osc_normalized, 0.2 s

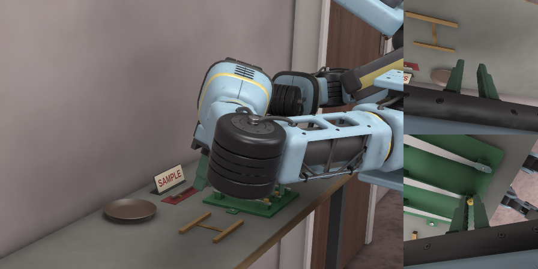R 395 0 39, 0 0 -100, -85 -53 0, 10. L 418 298 141, 29 4 -96, 0 100 4, 24. Base. Camera -168 1343 570, 48 -84 -27, -87 -50 3

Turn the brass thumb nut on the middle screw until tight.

[0.000, -0.001, 0.003, -0.002, 0.000, -0.039, 1.00, 0.000, 0.000, 0.000, 0.000, 0.000, 0.000, 0.57, 0.000, 0.000, 0.000]
